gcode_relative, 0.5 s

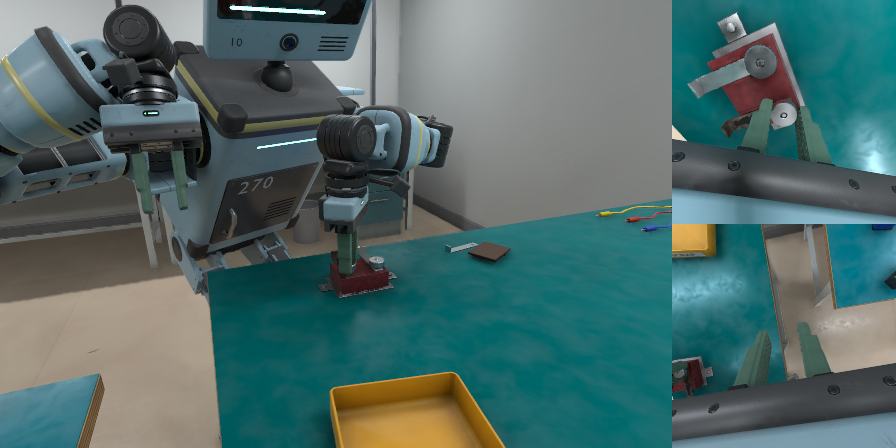R 410 -369 208, 38 -16 -91, -38 -92 0, 30. L 474 -107 56, 0 0 -100, 50 -87 0, 26. Base. Camera 913 -550 348, -68 65 -34, 69 72 -2

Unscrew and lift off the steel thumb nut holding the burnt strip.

T2 G91 G1 X0.1 Y0.3 Z0.2 A-0.1 B0.0 C47.7 S16.6
